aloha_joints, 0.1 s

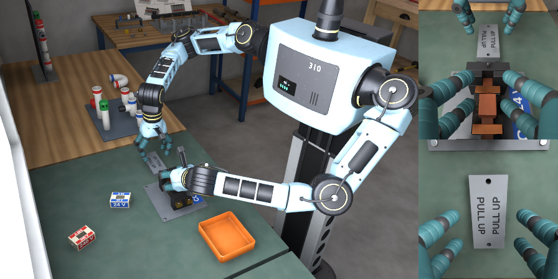R joints 28 73 -47 114 68 -81 48, 392 -335 57, 0 0 -100, 98 -20 0, 60, tips 19 -38 131, 19 38 131, -19 38 131, -19 -38 131. L joints 39 4 -56 73 -100 61 -153, 425 -174 79, -16 -81 -57, -98 20 0, 29, tips 19 23 131, 19 -22 131, -19 -22 131, -19 22 131. Torso joints 750. Base. Camera 917 518 815, -55 -61 -58, -76 64 5
[0.675, 0.068, -0.986, 1.266, -1.742, 1.057, -2.662, 0.26, 0.019, 0.023, 0.131, 0.019, -0.022, 0.131, -0.019, -0.022, 0.131, -0.019, 0.022, 0.131, 0.487, 1.265, -0.815, 1.996, 1.191, -1.414, 0.844, 0.54, 0.019, -0.038, 0.131, 0.019, 0.038, 0.131, -0.019, 0.038, 0.131, -0.019, -0.038, 0.131, 0.750, 0.000, 0.000, 0.000]

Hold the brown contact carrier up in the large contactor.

[0.674, 0.068, -0.986, 1.266, -1.743, 1.057, -2.662, 0.19, 0.019, 0.019, 0.131, 0.019, -0.018, 0.131, -0.019, -0.018, 0.131, -0.019, 0.018, 0.131, 0.487, 1.265, -0.815, 1.996, 1.191, -1.413, 0.844, 0.54, 0.019, -0.038, 0.131, 0.019, 0.038, 0.131, -0.019, 0.039, 0.131, -0.019, -0.038, 0.131, 0.750, 0.000, 0.000, 0.000]
